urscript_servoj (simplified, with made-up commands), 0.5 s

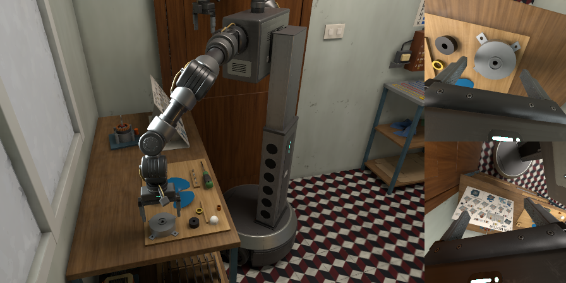R joints 145 -2 -92 109 -61 50 137, 311 45 534, -1 0 -100, -97 24 1, 110. L joints 89 108 -145 63 -38 22 8, 14 810 72, 0 0 -100, 74 67 0, 108. Torso joints 850. Base. Camera -556 1379 842, 45 -73 -52, -85 -52 -2
right: servoj([2.5255, -0.0385, -1.6053, 1.8995, -1.0715, 0.8660, 2.3958])
right: rq_move(0)
left: servoj([1.5586, 1.8910, -2.5263, 1.1047, -0.6581, 0.3807, 0.1415])
left: rq_move(4)
set_torso([0.850])
set_base([0.000, 0.000, 0.0000])

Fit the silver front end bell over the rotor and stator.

right: servoj([2.5275, -0.0397, -1.6048, 1.8969, -1.0724, 0.8687, 2.3947])
left: servoj([1.8721, 1.9526, -2.5771, 0.9754, -0.8844, 0.2799, -0.0776])
set_base([0.000, 0.000, 0.0003])
